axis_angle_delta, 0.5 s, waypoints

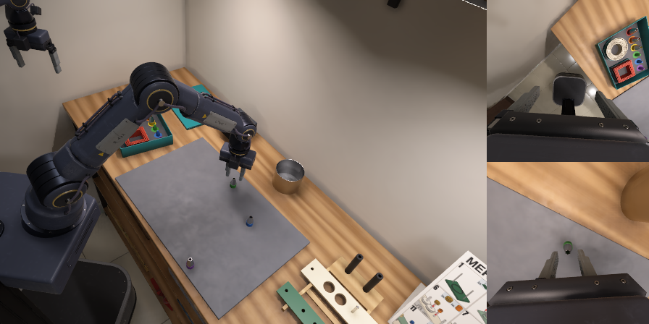R 332 -629 934, 0 1 -100, -21 -98 -1, 38. L 472 57 1154, 0 0 -100, 0 -100 0, 110. Base. Camera -399 -638 1791, 68 -1 -73, 11 -99 12

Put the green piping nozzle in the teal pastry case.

right position: 0.0 0.0 -0.4; rotation: -0.96 0.14 -0.23 0.1
left position: 0.0 0.0 0.0
base: 0.0 0.0 0.0
